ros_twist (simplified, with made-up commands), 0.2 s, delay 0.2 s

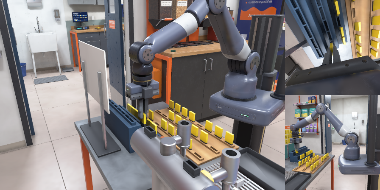R 604 -117 929, 0 0 -100, -97 26 0, 7. Base. Camera 1112 414 1281, -65 -68 -35, -72 69 -1

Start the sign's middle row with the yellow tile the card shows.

twist: {linear: {x: 0.002, y: -0.003, z: -0.013}, angular: {x: 0.00, y: 0.00, z: 0.00}}
gripper: {position: 0.000}
cmd_vel: {linear: {x: 0.000, y: 0.000}, angular: {z: 0.00}}
